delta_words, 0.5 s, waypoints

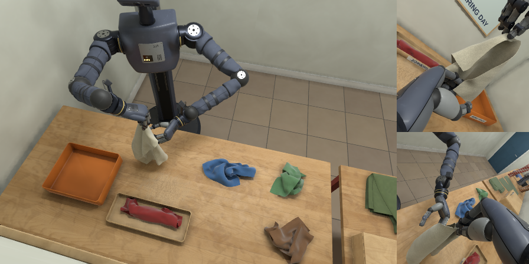R -243 855 590, -1 100 0, 97 1 24, 0, tips 13 41 126, 21 53 126, 4 47 125, -13 47 121, -27 49 110. L -243 1014 641, -99 12 -1, -1 0 100, 24, tips 15 -27 124, 21 -67 125, 4 -67 125, -12 -67 121, -28 -69 109. Base. Camera 1219, -1 85 53, 100 1 0

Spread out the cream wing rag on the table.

R near 1t503520493i499487495m500498499r500501501 L right 4 near 6 close 14t500495500i500509500m500509500r500507500l500509500 B500500500
